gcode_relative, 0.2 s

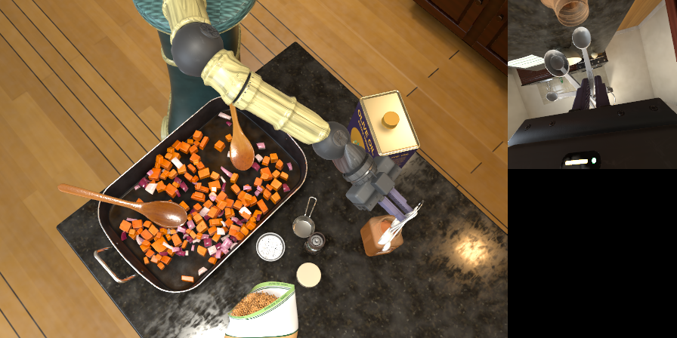R 659 542 267, 52 75 -42, -80 59 7, 11. Camera 940 237 1239, -35 -1 -94, -5 100 1

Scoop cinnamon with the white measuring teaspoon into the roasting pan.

G91 G1 X0.9 Y3.4 Z-3.7 A-1.4 B-3.1 C1.6 S0.1
